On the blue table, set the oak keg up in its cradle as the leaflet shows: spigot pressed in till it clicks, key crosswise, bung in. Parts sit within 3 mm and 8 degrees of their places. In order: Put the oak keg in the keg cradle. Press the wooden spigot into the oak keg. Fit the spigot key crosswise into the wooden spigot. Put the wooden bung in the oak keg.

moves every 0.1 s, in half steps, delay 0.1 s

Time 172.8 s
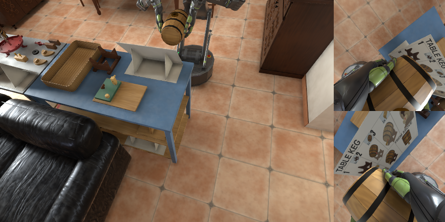C558 R485690533580548464447585496023t569588587i531622614m505631621r480622615l456604600e435689609 L502690529414549514457416533024t568413587i531379615m506370621r480378616l456396600e596675562

hold
Rr500499501 Lr500503501 B500499499
Rr500500501 B500498499
Li495515507 B500497500
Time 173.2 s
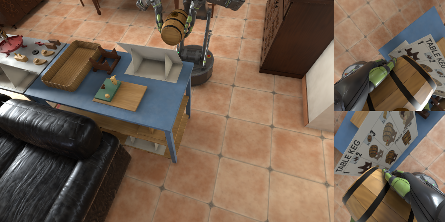C558 R485690533580548464447585496024t569587587i531622615m505631621r480622616l456603600e434689609 L502690529414549514457416533023t568413587i531379615m506370621r480378616l456397600e595675562

B500495500
B500494500
Rl506485507 B500493500
B500492500
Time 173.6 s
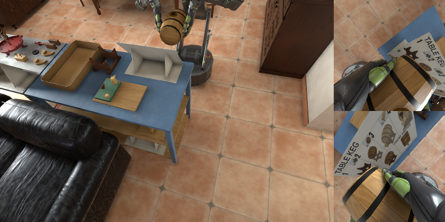C558 R482690533580548465447585496024t569587587i531622615m505631621r480622616l456603600e432689610 L500690530414549514457416533023t568412587i530378615m506370621r480378616l456397600e593675563

Rt500498502i499497501 Li496515507l501502502 B500492500
Rr501500500 B500491499
B500490499
B500490500
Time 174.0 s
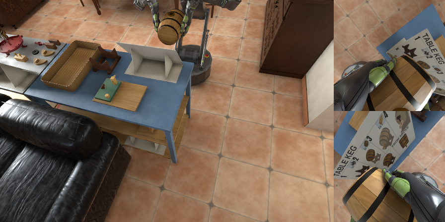C558 R478690535580548464447585496023t568587587i531621614m505631621r481623616l456604600e428689611 L496690531414549514457416533024t568412587i530378615m506370621r480378615l456396600e589675564

Li497516507r501503502 B500490500
Rr499500500 Ll501503501 B500490500
Ll501504501 B500490500
Rt501498502i500498502 Li496516506 B500490499
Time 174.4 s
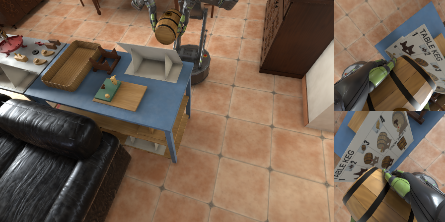C558 R474690536580548464447585496023t568587587i531621614m505631621r480623615l456604600e424689613 L491690532414549514457416533024t568412587i531378615m506370621r480377616l456396600e585675565

Rl507484506 B500490499
B500491500
B500492500
B500493500
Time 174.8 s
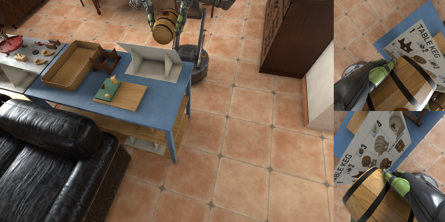C558 R470690537580548464447585496024t569587587i531622615m505631621r480623615l456603600e420689614 L487690533414549514457416533024t569413587i531379614m506370621r480378616l456397600e581675566

Li496515507 B500494500
Lr500503501l500503502 B500495500
Ri500497501 B500497500
B500498500
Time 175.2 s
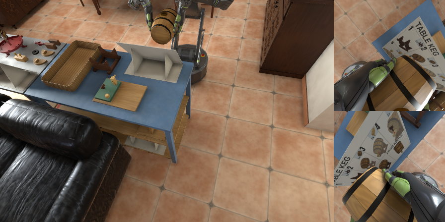C558 R468690538580548464447585496024t569587587i531622615m505631621r480623615l456603600e418689614 L485690534414549514457416533024t569413587i531379615m506370621r480378616l456397600e578675566

Ll501503502
hold
Lr500503502 B500498500
Rt500499502 Li496515506 B500496499
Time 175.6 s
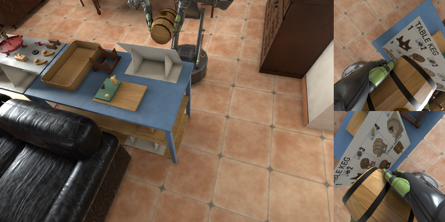C558 R468690538580548464447585496023t569587587i531621614m505631621r480623615l456603600e417689615 L485690534414549514458416533024t569413587i531379615m506370621r480378615l456397600e578675567

B500495499
Rl506485507 B500493500
B500492500
Li497514507 B500491500
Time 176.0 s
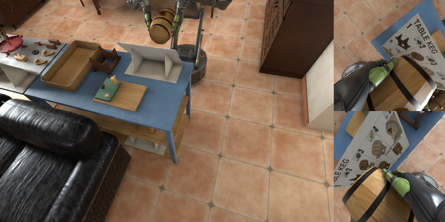C558 R464690539580548464447585496023t569588587i531622614m505631621r480623615l456604600e414689616 L482690535414549514458416533024t568413587i531379614m506370621r480378616l456397600e575675567

Rt499498502 Ll500503502 B500491500
B500490500
B500490499
Rr501499500 B499490499
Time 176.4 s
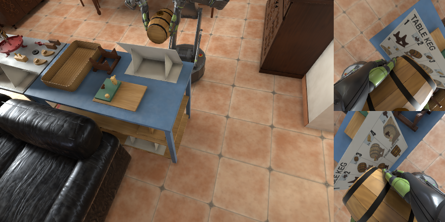C558 R460690540580548464447585496023t568588587i531622614m505631621r480623615l456604600e410689617 L477690536414549514458416533024t568413587i531378615m506370621r480377616l456396600e571675568

Rl506484506 B499491500
Rt501497502 Ll501503501 B500491500
Rl506483506 Li496515506 B501492500
Rr500500501 B500493500
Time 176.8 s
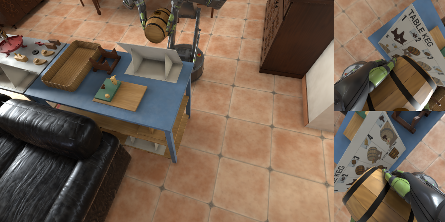C558 R456690541580548464447585496023t568587587i531621614m505631621r480622615l456603600e406689618 L473690537414549514458416533024t568413587i531378615m506370621r480378616l456396600e567675570

Rt500498502 B500494500
Rt500499502l506485506 Lt501503502l500503502 B500496499
Ri499498502 Li496514506 B500498500
hold
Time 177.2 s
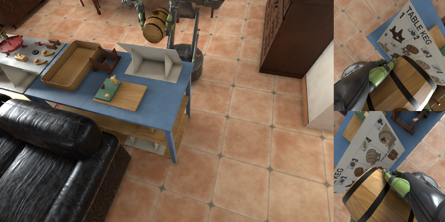C558 R454690542580548464447585496023t568588587i531622615m505631621r480623616l456603600e404689619 L471690538414549514458416533023t568412586i531378614m506370621r480378616l456396600e565675570

Rt501498502 Lt500503503 B500499500
Ri500498501l506485507 Lt500502503l501504501 B500498499
Lt499501503 B500496500
Li497514506 B500494500
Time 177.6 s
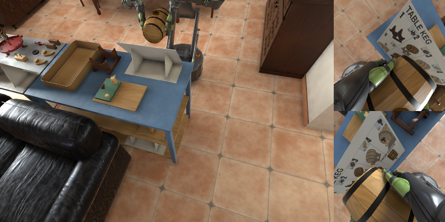C558 R454690542580548464447585496023t568588587i531622615m505631621r480623616l456604600e403689619 L471691538414549515458416533023t568412587i531378614m506370621r480378616l456397600e564675570

B500493500
Lr500504502 B500492500
Lt499502503l501503502 B500491500
Rr500499500 Li497515507 B500491499
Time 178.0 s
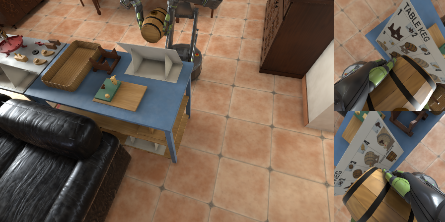C558 R450690543580548464447585496023t568588587i531622615m505631621r480623616l456604600e400689620 L467690539414549514458416534023t568412587i530378614m506370621r480377616l456397599e561675571

Lt500503503l501503503 B500490499
Ri500497501 B500490500
Rr499499500 Lr501504502 B500490500
Rl507484506 Ll501504502 B500491499
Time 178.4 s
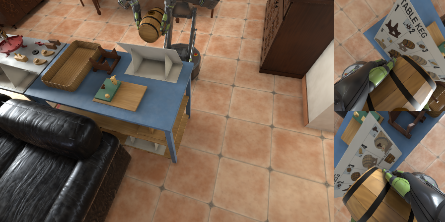C558 R446690544580548464447585496023t568588587i531622614m505631621r480622615l456604600e396689622 L463690541414549515458416534023t568412587i531378614m506370621r480378616l456396600e556675573

B500491500
Rt501497501 Li497515507 B500492500
B500493500
B500495499
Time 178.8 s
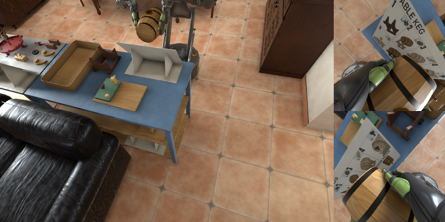C558 R442690546580548464447585496024t568587587i531621614m505631621r480622615l456603600e392689623 L459690542414549515458416534023t568412587i531378615m506370621r480378616l456396600e553675574

Rt500498502r501500500 Lt500503503 B500496500
Rt501498502i500498501 Li497515506
Ll501504501
B500499500
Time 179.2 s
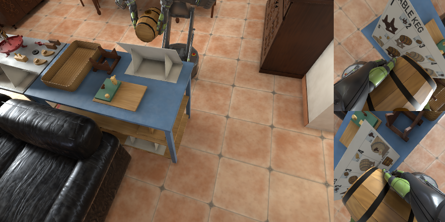C558 R441690546580548464447585496024t569587587i531621614m505631621r480622615l456603600e391689623 L458690542414549515458416534023t568412587i531379615m506370621r480378616l456397600e552675574

B500498500
Rt500499502 Lt500503503 B500496500
Rl506485507 B500495499
Ll501503502 B500494499
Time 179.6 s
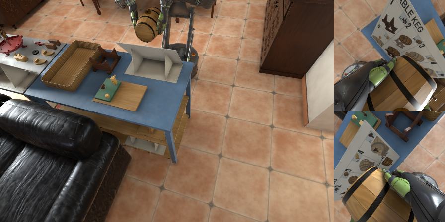C558 R440690546580548464447585496023t569588587i531622614m505631621r480622615l456603600e390689624 L457690542414549515458416534024t568413587i531379614m506370621r480378616l456397600e550675574

B500493500
Rt501498502 B500492500
Rr500500501 Li497514507r500503502 B500491500
B500491500
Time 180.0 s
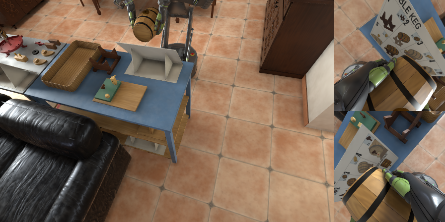C558 R436690547580548464447585496023t569588587i531622614m505631621r480623615l456604600e387689625 L453690543414549515458416534024t568413587i531379614m506370621r480378616l456397600e547675575

Ri499498502 B500490500
Rt500498502r500499500 B500490499
Rl506484506 Li497514506 B500490499
Rt500498502 Lt500502503 B500490500
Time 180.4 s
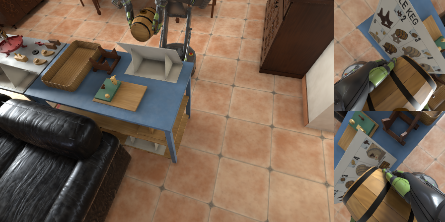C558 R432690549580548463447585496023t569588587i531622615m505631621r480623615l456604600e382689626 L449690545414549515458416534024t568413587i531378615m506370621r480377616l456397600e543675576

Rt500497502i500497501l506483506 Lt499502503 B500490500
Rt501497502 Ll500503502 B500490500
Rt500497502 B500491499
Lt499502503 B500492499
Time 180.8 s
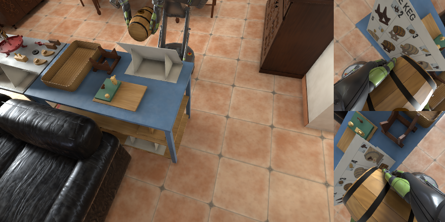C558 R427690550580548463447585496024t569587587i531621615m505631621r480622615l456603600e378689627 L445690546414549515458416534023t568412587i531378615m506370621r480377616l456396600e538675578

Rt500498502 Li497514506 B500493500
Ll501504502 B500494500
Rt500499502l506485507 Lt499502503 B500496500
Lr500504501 B500497500
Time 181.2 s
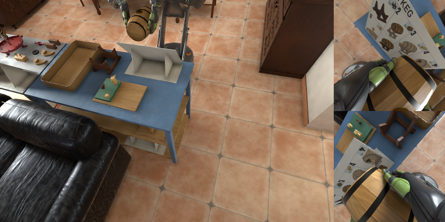C558 R425690551580548463447585496024t568587587i531621615m505631621r480622615l456603600e376689628 L442690547414549515458416534023t568412587i531378614m506370621r480377616l456396600e536675578

hold
hold
Lr500504502 B500499500
B500498500
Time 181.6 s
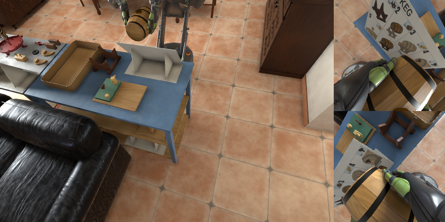C558 R424690551580548463447585496023t568588587i531622614m505631621r480622615l456604600e375689628 L442690547414549515458416534023t568412587i531378614m506370621r480378615l456396600e535675579

Rt501498501 B500497500
Rl506484506 B500496500
B500495500
Rt501498502 B500493500
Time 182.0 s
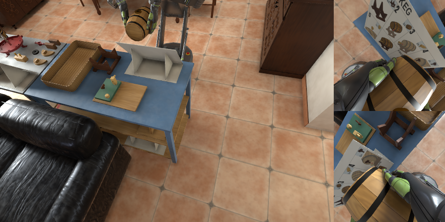C558 R423690551580548463447585496023t568588587i531622614m505631621r480622615l456603600e373689629 L440690547414549515458416534023t568412587i531378614m506370621r480378615l456396600e534675579

Lr501503503 B500492499
B500492499
B500491500
B500490500
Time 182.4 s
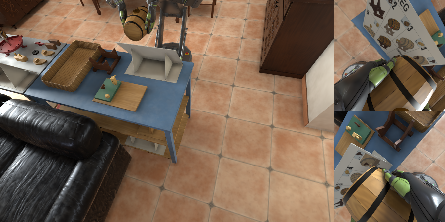C558 R419690553580548463447585496023t569588587i531622614m505631621r480622615l456603600e370689630 L436690549414549515458416534023t568412587i531378614m506370621r480377616l456397600e530675580

B500489500
B500488499
Lt499501502 B500487499
Lr500504501 B500486499
